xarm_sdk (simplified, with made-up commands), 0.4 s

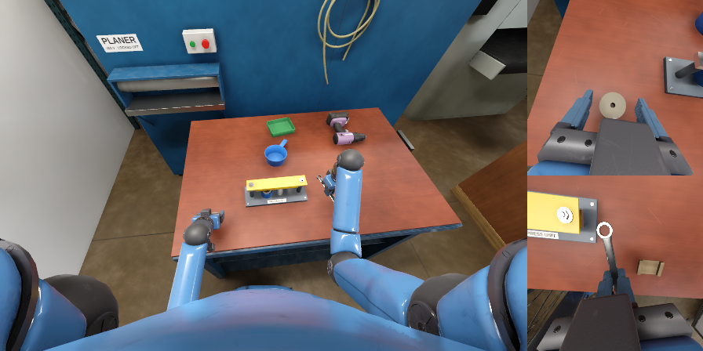R 508 -274 149, 9 -1 -100, 39 -92 4, 13. L 438 217 75, 64 5 -77, 7 -100 0, 78. Base. Head 0 55. Camera 102 0 845, 57 0 -82, 0 -100 0
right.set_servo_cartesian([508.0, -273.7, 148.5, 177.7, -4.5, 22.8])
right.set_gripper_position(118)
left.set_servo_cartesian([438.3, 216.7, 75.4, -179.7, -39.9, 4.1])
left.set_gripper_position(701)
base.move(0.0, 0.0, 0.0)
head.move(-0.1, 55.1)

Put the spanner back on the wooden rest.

right.set_servo_cartesian([502.5, -352.9, 148.4, 175.9, -0.3, 69.5])
right.set_gripper_position(2)
left.set_servo_cartesian([438.2, 216.8, 75.4, -179.7, -39.9, 4.1])
base.move(-0.1, 0.0, 0.0)
